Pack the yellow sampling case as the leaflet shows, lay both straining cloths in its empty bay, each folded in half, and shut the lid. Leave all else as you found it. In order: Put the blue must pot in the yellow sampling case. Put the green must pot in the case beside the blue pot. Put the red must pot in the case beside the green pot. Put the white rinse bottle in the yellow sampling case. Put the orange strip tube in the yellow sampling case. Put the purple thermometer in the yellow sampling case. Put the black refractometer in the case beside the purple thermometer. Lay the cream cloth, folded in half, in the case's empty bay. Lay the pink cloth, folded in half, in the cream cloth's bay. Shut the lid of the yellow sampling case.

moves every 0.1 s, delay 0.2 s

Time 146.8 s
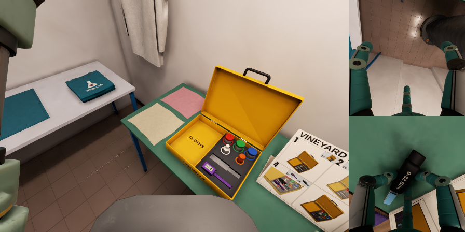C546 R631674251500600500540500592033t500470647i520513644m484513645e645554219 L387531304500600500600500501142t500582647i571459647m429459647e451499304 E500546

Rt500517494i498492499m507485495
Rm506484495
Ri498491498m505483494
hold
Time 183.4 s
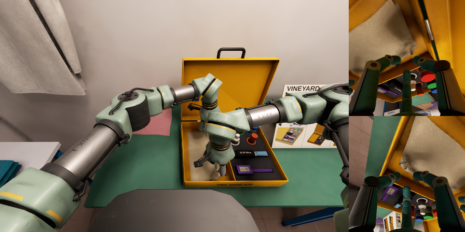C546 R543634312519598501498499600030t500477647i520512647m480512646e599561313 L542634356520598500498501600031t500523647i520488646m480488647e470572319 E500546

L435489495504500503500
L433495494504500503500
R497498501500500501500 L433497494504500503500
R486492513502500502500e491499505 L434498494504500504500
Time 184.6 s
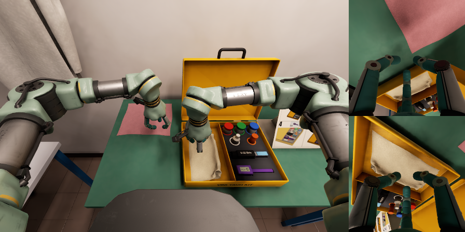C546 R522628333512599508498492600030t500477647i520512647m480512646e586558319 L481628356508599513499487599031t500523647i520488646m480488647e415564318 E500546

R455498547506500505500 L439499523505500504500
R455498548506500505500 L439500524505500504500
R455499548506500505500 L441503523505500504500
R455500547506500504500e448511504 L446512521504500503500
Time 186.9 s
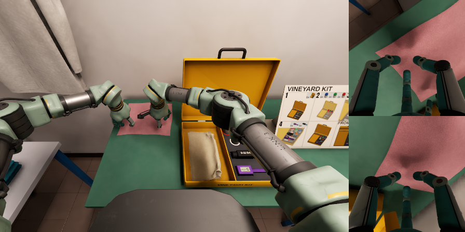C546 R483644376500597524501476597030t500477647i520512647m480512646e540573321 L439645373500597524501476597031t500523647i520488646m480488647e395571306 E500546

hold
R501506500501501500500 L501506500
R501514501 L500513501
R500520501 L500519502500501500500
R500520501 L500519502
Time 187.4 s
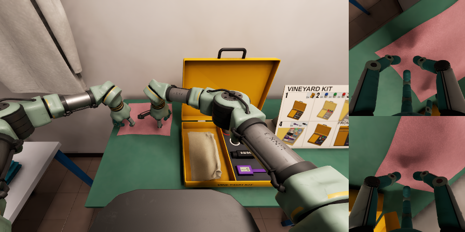C546 R483645376500597524501476597030t500477647i520512647m480512646e540573321 L439646373500597524501476597031t500523647i520488646m480488647e395571306 E500546

R500516500500500500500 L501516501
R501511499 L501511500
R502505498
hold
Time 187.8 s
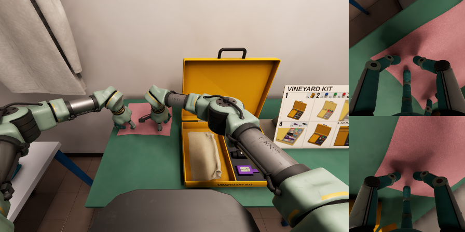C546 R483652377500597524502476597030t500477647i520512647m480512646e537577320 L438652374501597524502476597031t500523647i520488646m480488647e397575306 E500546

hold
L501500499i499500500m501500500
Rt500499500
hold
R501500499t500498500
Li499500501
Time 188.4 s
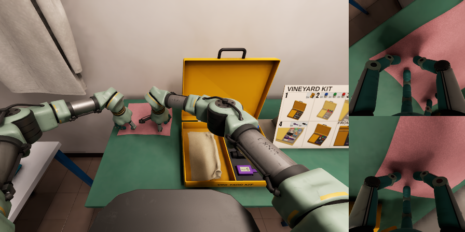C546 R483653377500597524502476597030t500478646i520512647m480512646e537578320 L438653375501597524502476597031t500523647i520489646m480489646e397576306 E500546

hold
Rt500498501
hold
Li499499500
Lm501499501
hold
R501500498 L501500498
R501500494t500497502 L501500495
R502501489 L501500489
R502500481 L501500481501499501500i500499500m499499500
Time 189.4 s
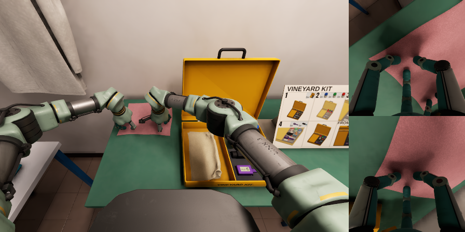C546 R482653377500597524502476597030t500478646i520512647m480512646e536579320 L439653375501597524502476597030t500523647i520489647m481489647e397576306 E500546

R502500473 L502500473
R502500464t500493502 L502500464
R502500459500499500500t500492502e520505502 L502499458i501498501m498497501
R502500456t500492503 L501499455
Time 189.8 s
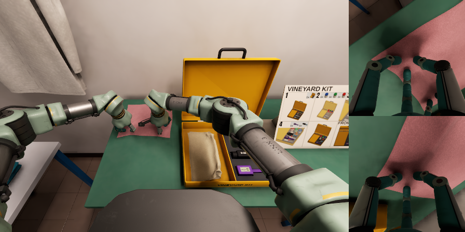C546 R483653371500597525502475597028t500480646i520512647m480512646e540578320 L439653369500597525501475597028t500523647i519489646m481490646e394576304 E500546

R502500454t500492503 L501500454499499500500i502498501m498497501
R502500454t500491503 L501500454m498497501
R502500454499499500500 L502500454i502497501m498496501
R503501454 L502500453500499500500
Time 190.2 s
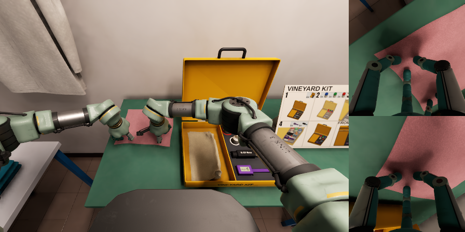C546 R483653358500597525501475597029t500479646i520512647m480512646e548579321 L439653355500597525501475597029t500523647i519489647m481490646e388575299 E500546

R502501453t500491502 L502500453m498496501
R502501453 L501500453
R502501453t500490503e500496501 L502500453499499500500
R503501454500499499500e499496501 L502500453
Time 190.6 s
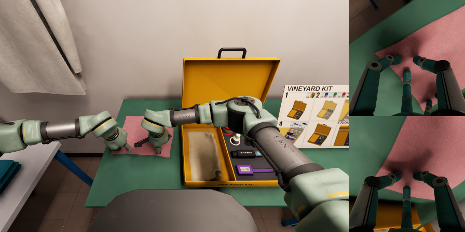C546 R483653344499597525500475597029t500478646i520512647m480512646e551578322 L440653341500597525500475597030t500523647i520489647m480489647e382576293 E500546

R503501455e498499500 L502500453
R503501457499499500500e497502499 L501500457
R502501462499499500500t500490503e495499500 L501500462i502497501m498496501
R502501470e495495501 L501501470
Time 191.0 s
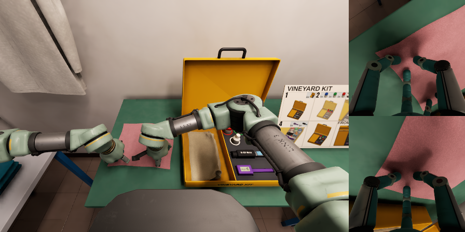C546 R484653330500597525499475597030t500478646i520512647m480512646e551577322 L440653327500597525499475597030t500523647i519489647m480489647e378577288 E500546

R502500478t500490503e493494501 L501500478500499500500
R502497485 L501497486
R501493491 L501492492
R501487495 L501485496
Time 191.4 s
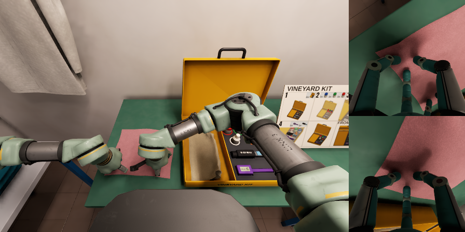C546 R484653322499597525499475597031t500477647i520512647m480512646e550575323 L440653318500597525498475597030t500523647i520489647m480488647e376578285 E500546

R501482497 L501480498i501500500m499500500
R501483499t500503499 L501484499i499502499m501503499
Rt500507498 L501490499
Rt500508498
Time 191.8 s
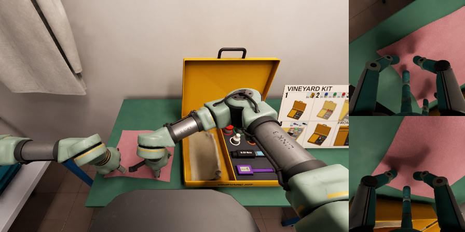C546 R484649320499597524498476597036t500468649i520512647m480512646e549573323 L440649317500597525498475597034t500523647i521487647m479486647e375576285 E500546

hold
hold
hold
hold
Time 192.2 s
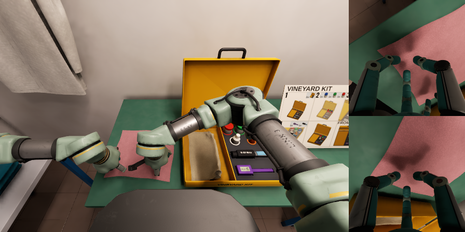C546 R484647320500597524498476597031t500476647i520512647m480512646e550571323 L440648317500597525498475597031t500523647i520488647m480488646e375575285 E500546

hold
R501499500
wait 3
Rt500496499i503502499m497502500 L504497519496501500500t500504500i504498500m496498500
Rt500488499i510506499m490506500 L507496540493502500500t500513500i511494500m489494500
Rt500481500i517509500m484510500 L513494557491503500500t500519500i517491500m484491500e526490534
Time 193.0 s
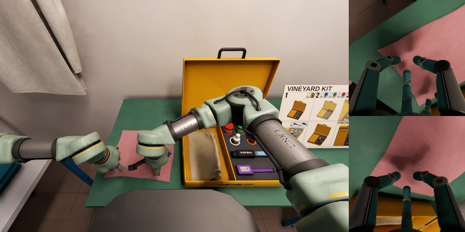C546 R484647320499597524498476597031t500477647i520512647m480512646e550571323 L440648317500597525498475597031t500523647i520488647m480488646e375575285 E500546

R499499499 L517494561491503501500
R488497496496501500500i509505500m491505500 L524493560491503501500i508495500
R474495491492502500500 L529493557491503500500
R458493486488504500500 L534493554492503500500
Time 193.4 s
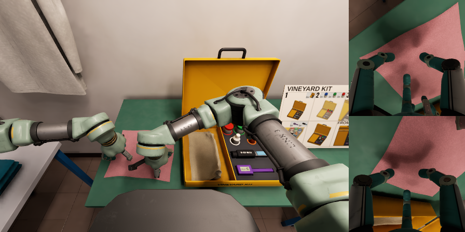C546 R484647320500597524498476597062t500460647i534519647m467520647e550571323 L443647332500599516501484599063t500540647i534481647m466481647e382572294 E500546

R447492483485505501500 L537495552492502500500
R448494483485505501500e456512489 L540497550493502500500
R457497486487504501500 L540499546493502500500
R473499490 L531499532
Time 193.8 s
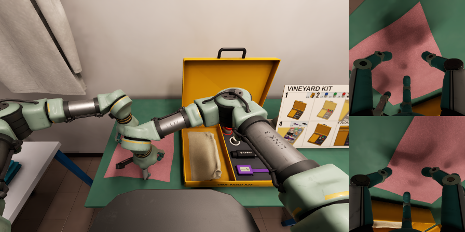C546 R472646317500599513502487599069t500457647i537521646m463521646e539572322 L453645350500600505504495600069t500543647i537479647m463479647e397571307 E500546

R488499494496501501500
hold
hold
R500499499
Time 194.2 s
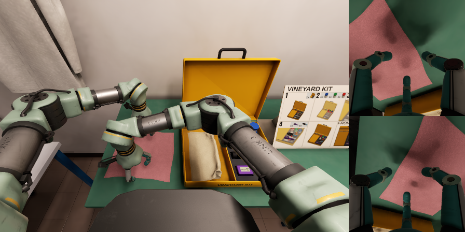C546 R461646312500600501506499600069t500457647i537521646m463521646e530575318 L464646362500600499506501600070t500543647i537479647m463479646e413571316 E500546

hold
R501499500
hold
R502499501 L501500500
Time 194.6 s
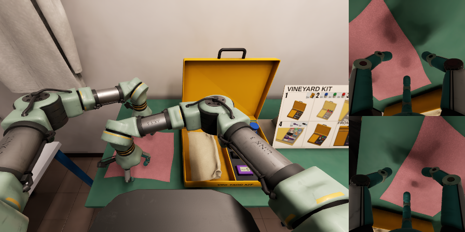C546 R461646312500600501506499600069t500457647i537521646m463521646e530575319 L464646363500600499506501600070t500543647i537479647m463479646e414571316 E500546

hold
hold
hold
hold
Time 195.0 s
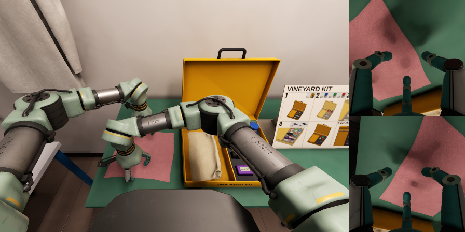C546 R461646313500600501506499600069t500457647i537521646m463521646e530575319 L464646363500600499506501600070t500543647i537479647m463479646e414571316 E500546

R500506498500501500500 L501506499
R500514498 L501513499500501500500
R499520498 L501519500
R499521498 L501520500
R500517499 L501516500
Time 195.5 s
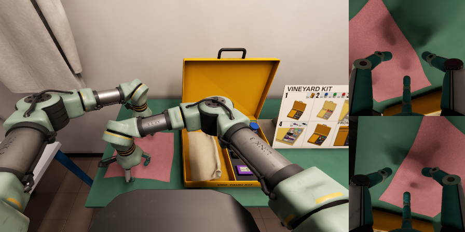C546 R461648313500600501506499600069t500457647i537521646m463521646e530576318 L464648363500600499506501600070t500543647i537479647m463479646e414572316 E500546

R501512499 L500511499
hold
hold
hold
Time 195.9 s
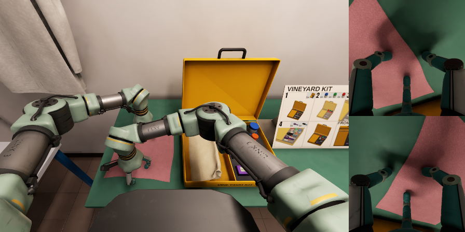C546 R460654313500600501507499600070t500457647i537521646m463521646e529580317 L464654363500600499507501600070t500543647i537479647m463479646e416576316 E500546

R501502499 Lm499499500
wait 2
R501502500500501500500t500509500i493496501m507496501 L500502498t500492500i493504500m507504500
Rt500512500i490494501m510494501 L500502497500500500500t500488500i490506500m510506500
R502502501t500512500i490494500m510494500 L500503496t500488500m510506500
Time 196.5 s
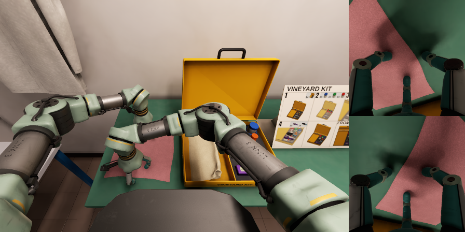C546 R460654313500600501507499600070t500457647i537522646m463521646e528580317 L464654364500600499507501600070t500543647i537479646m463479646e416576316 E500546

R502503501t500513500i499501500m500501500 Lt500488500i500499500m510506500
Rt500513500i502502499m500502499 L501503497t500488500m511505500
R501503501t500513499 L501504497t500488500m501499500
R501503503500500500500t500513500 L499504496t500487500
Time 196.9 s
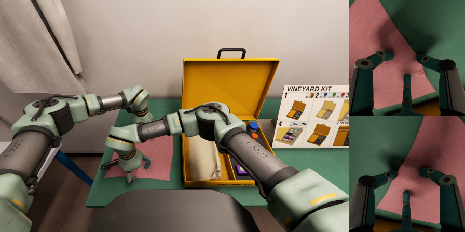C546 R460654314500600502507498600056t500471647i533518647m464519647e528580318 L463654363500600499507501600055t500530647i536482647m469483647e416576316 E500546

R502503505t500506497i491495498m508495498 Lt500496498i492503499m508504498
R502503505t500513493i478488493m521488494 L498504495t500488493i480511494m521512492
R502504505t500521488i468482487m531482488 L499504494t500481488i469517488m531518485
R501502502t500519490i472484487m528484488 L500503496t500482490i467517487m530516484
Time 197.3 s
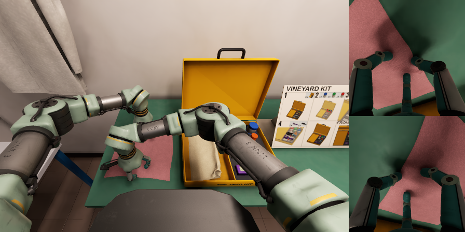C546 R460654314500600500507500600050t500481648i534519646m465521646e528580318 L464654363500600500507500600046t500518647i536480646m471483647e415576316 E500546

R501499501t500514493m519489491 L502500496t500488494m518510490
R502498501t500511496i487492494m512493495 L501498496t500489496i490506497m515510492
L501499495t500489495i491505496m516510491
R502499502t500513494i486491492m513492493 Lt500487494i489506495m517511490
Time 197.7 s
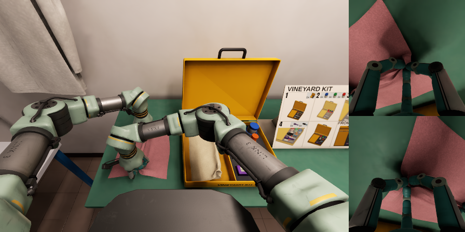C546 R460655315500600501507499600004t500496639i510507639m488507639e529581317 L464655361500600499507501600003t500505640i511494638m491494640e415577315 E500546

R501500502t500515492i484489490m515491491 L500500496t500485492i488507493m519512488
R501500503t500516492i483489490m516490491 L500500496t500484491i487508492m520512487
Rt500516491m516490490 L500501495t500483491
R501501503t500516490i482488488m517489489 Lt500483490i486508491m521513486
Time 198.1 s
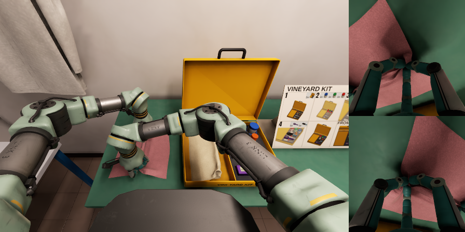C546 R460655316500600501507499600004t500497642i510508641m488508641e529580317 L464655361500600499507501600003t500505642i510494640m491494642e414577315 E500546

R501501503t500517489i482487487 L500502495i486509491
Lt500483490m521514485
hold
Lt500482489m522514484
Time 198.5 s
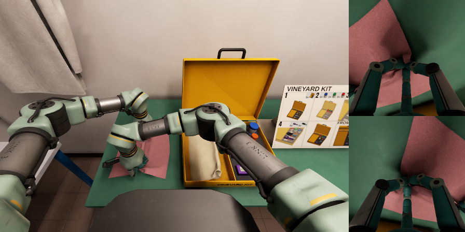C546 R460655316500600501507499600004t500497643i510508642m488508642e529580317 L463655360500600500507500600002t500504643i509493641m491493643e413577315 E500546

hold
Lt500483490i487509491m521514485
Li488509492m520513486
Lt500484490
Lt500484491i489508493m519513487
Lt500482489i486510490m522514484
R502501502 L501503495t500481488m523515483
Li485511489
R502501503 L500503494
R501499503 L500501494
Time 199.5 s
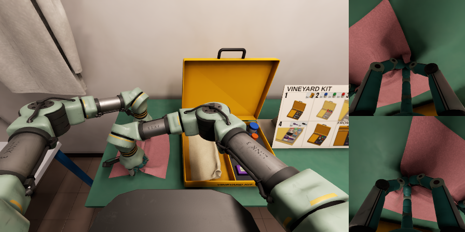C546 R460655317500600501507499600004t500497643i510508642m489508642e529580317 L463655360500600500507500600002t500504644i509493642m491493644e413577315 E500546

R501494503 L500497495
R501488502 L500490496m523515482
R501481500i481487487e502492503 L500483497
R501476498 L501477498t500480487
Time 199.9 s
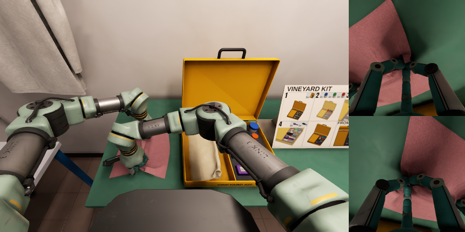C546 R460654318500600501507499600004t500498643i510508642m489508642e529580317 L463654359500600499507501600002t500504644i509493641m491493644e412576315 E500546

R501474498t500517489 L501474498
R501477498m518488488 L501477499
L501484499m524516482
Ri481486486 Li485511489
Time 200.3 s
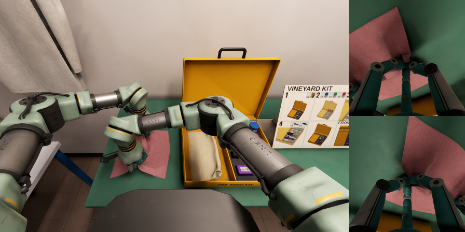C546 R461647318500600501507499600003t500498643i510509643m489508642e530576318 L463647358500600499507501600002t500504645i508493641m491493644e411572315 E500546

Rt500518489
Rm518488487
hold
Rt500518488i480485485m519487487 L501499499
hold
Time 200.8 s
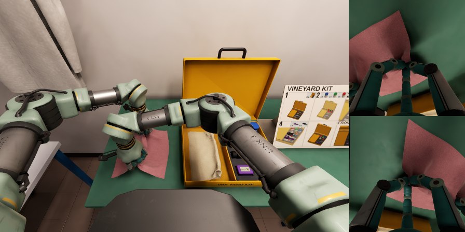C546 R460645317500600501507499600003t500498644i510509643m489509643e530574319 L463645358500600499507501600002t500504645i508493641m491493644e411570315 E500546

hold
R501498498
hold
Rm519487486
hold
hold
hold
R501499499
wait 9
R503491498500499500500 L502489498
R505482497 L503479498500499500500
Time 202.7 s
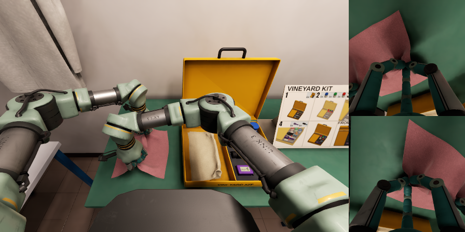C546 R460644317500600501507499600003t500498644i510509643m489509643e530573319 L463645359500600499507501600002t500504645i508493641m491493644e411570315 E500546

R508470497500498500500 L505467497500498500500
R510461496500498500500 L507460496
R512457495500497500500 L509456495500498500500
R516456495500497500500e514475506 L512457495500497500500
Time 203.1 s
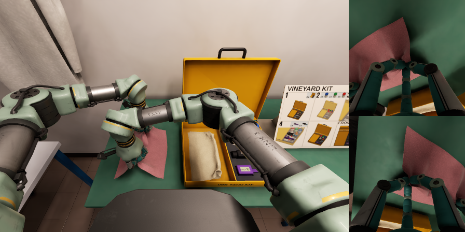C546 R462639317500600501506499600003t500498644i510509643m489509643e531570320 L464638358500600499505501600002t500504645i508493641m491493644e410567315 E500546

R526462494500497500500e525478507 L521462494500497501500
R535469493500497500500e532483507 L531469494500497501500
R545477493500497500500 L540477494499497500500
R550483493500497500500 L546483494499497500500
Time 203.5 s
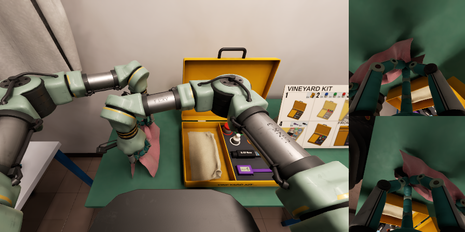C546 R468625315500600501502499600003t500498644i510509643m489509643e536561322 L469625357500600499502501600002t500504645i508493641m491493644e411559316 E500546

R552489494500498499500 L549488495500497499500
R552493495500498498500 L550493495
R551498496 L549498497500499498500
R551502497499499497500e546501498 L549502498500499498500
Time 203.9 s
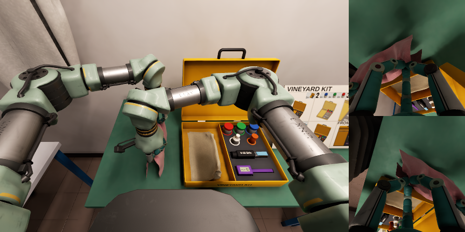C546 R483621314500600502499498600003t500498644i510509643m489509643e550557324 L483621356500600499499501600002t500504645i508493641m491493644e421556320 E500546

R551505498499500497500 L550505499500500497500
R550507499499500496500 L550507499501500497500
R548509499500500496500 L549509499501500496500
R546511499500500496500 L546511499501500496500
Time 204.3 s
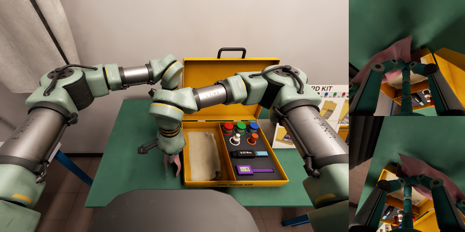C546 R500621313503600501498499600003t500498644i510509643m489509643e565556324 L499621355502600498498502600002t500504645i508493641m491493644e434557323 E500546

R542514499500500495500 L542515499500500495500
R539517499500500495500 L538517500500500495500
R536519499500500494500 L536519500500500494500
R535520498500500494500 L535520500501500494500
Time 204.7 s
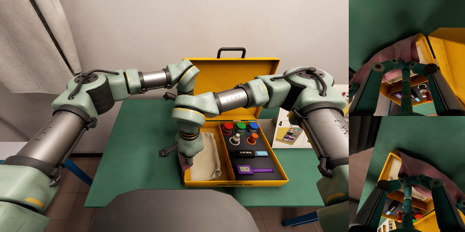C546 R515625313508600501498499600003t500498644i510509643m489509643e578556322 L514625356507600499499501600002t500504645i508493641m491493644e447561324 E500546

R533521499500500494500 L533521499501500494500
R531521499500500494500e518510493 L531521499501500494500
R529521498500500494500e517513493 L528521499500500494500
R527521497501500494500e513512494 L526521500500500494500
